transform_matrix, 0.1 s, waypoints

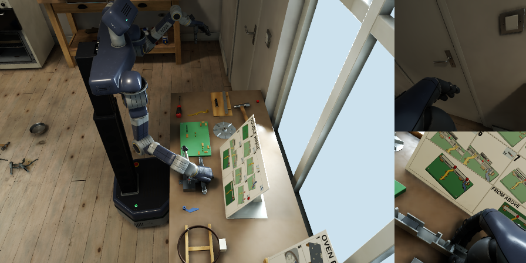R 363 -423 870, 0 14 -99, 100 -3 0, 15, tips 16 29 124, 24 59 125, 7 58 124, -10 41 57, -21 41 52. L 487 420 1173, 28 -21 -93, -82 -56 -12, 96, tips 15 12 123, 21 -106 124, 4 -106 125, -13 -107 122, -28 -104 102. Base. Camera 218 -1193 2077, 10 67 -74, 99 -14 0
right matrix: 0.032 0.999 0.005 0.363 0.990 -0.032 0.140 -0.423 0.140 0.000 -0.990 0.870; gripper: 0.015; thumb: 0.016 0.029 0.124; index: 0.024 0.059 0.125; middle: 0.007 0.058 0.124; ring: -0.010 0.041 0.057; little: -0.021 0.041 0.052
left matrix: 0.502 -0.817 0.284 0.487 -0.798 -0.564 -0.213 0.420 0.334 -0.119 -0.935 1.173; gripper: 0.096; thumb: 0.015 0.012 0.123; index: 0.021 -0.106 0.124; middle: 0.004 -0.106 0.125; ring: -0.013 -0.107 0.122; little: -0.028 -0.104 0.102
base: 0.000 0.000 0.000

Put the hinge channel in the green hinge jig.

right matrix: 0.031 0.999 0.007 0.363 0.989 -0.032 0.141 -0.423 0.141 0.003 -0.990 0.930; gripper: 0.001; thumb: 0.017 0.048 0.118; index: 0.022 0.051 0.122; middle: 0.006 0.048 0.120; little: -0.021 0.041 0.051
left matrix: 0.501 -0.817 0.285 0.487 -0.798 -0.564 -0.213 0.420 0.335 -0.121 -0.935 1.173
